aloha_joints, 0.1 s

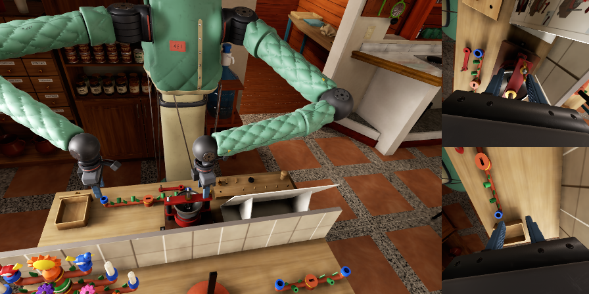R joints 85 71 -114 125 -109 68 -32, 561 -374 211, 0 0 -100, 100 0 0, 43. L joints 76 31 -100 114 71 -80 6, 620 2 218, 0 0 -100, 99 17 0, 46. Torso joints 888. Base. Camera 1236 -127 975, -73 21 -65, 21 97 9
[1.323, 0.540, -1.742, 1.987, 1.239, -1.388, 0.097, 0.42, 1.486, 1.234, -1.990, 2.177, -1.902, 1.180, -0.550, 0.39, 0.888, 0.000, 0.000, 0.000]

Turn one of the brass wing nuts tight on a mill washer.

[1.322, 0.558, -1.741, 1.977, 1.242, -1.382, 0.067, 0.42, 1.487, 1.233, -1.990, 2.180, -1.904, 1.182, -0.547, 0.39, 0.888, 0.000, 0.000, 0.000]
